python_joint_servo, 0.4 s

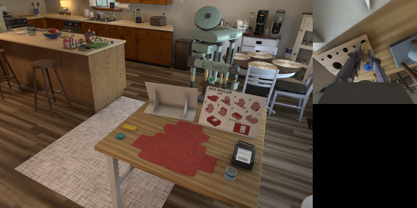R joints -25 106 -91 79 -74 91 -68, 467 538 141, 0 0 -100, -13 -99 0, 20. Torso joints 613. Base. Camera 1957 1320 927, -59 -66 -48, -75 66 2
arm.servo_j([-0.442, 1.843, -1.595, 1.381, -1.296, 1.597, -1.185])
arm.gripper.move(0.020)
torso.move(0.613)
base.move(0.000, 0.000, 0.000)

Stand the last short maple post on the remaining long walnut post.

arm.servo_j([-0.277, 1.945, -1.469, 1.557, -1.193, 1.670, -1.137])
arm.gripper.move(0.012)
